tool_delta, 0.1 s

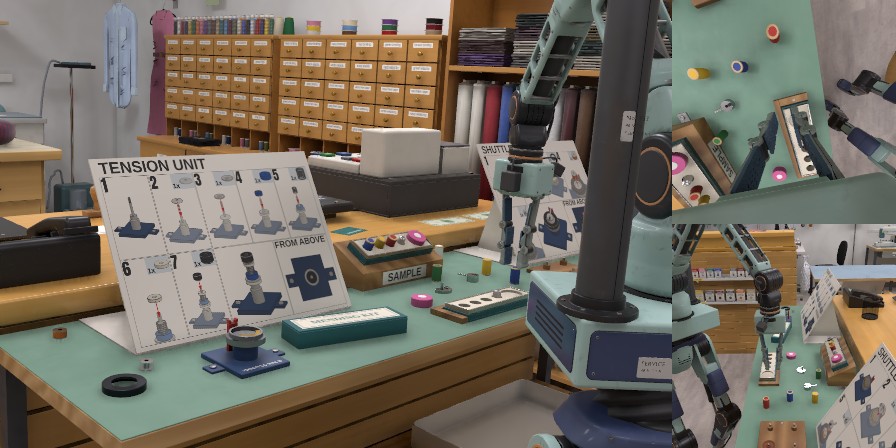R 361 326 1454, -1 100 0, 68 1 -73, 25. Base. Camera 410, 1 19 98, 100 -5 0

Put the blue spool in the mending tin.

R512493486500500500515 B500500500
